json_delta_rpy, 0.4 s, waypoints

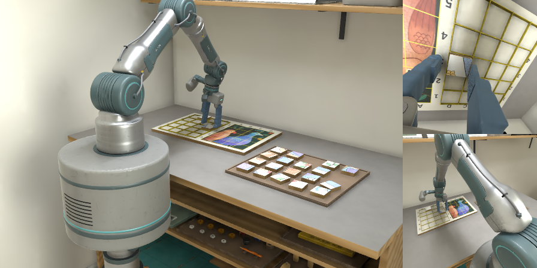R 660 98 48, 0 21 -98, 7 98 20, 56. Base. Camera -933 -968 652, 78 53 -33, 56 -83 0

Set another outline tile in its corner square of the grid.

{"arm": {"position": {"x": -51.0, "y": -127.9, "z": 31.8}, "rotation": {"roll": 0.1, "pitch": -0.3, "yaw": 21.6}}, "base": {"forward": 0.2, "left": 0.1, "turn_left": 0.0}}
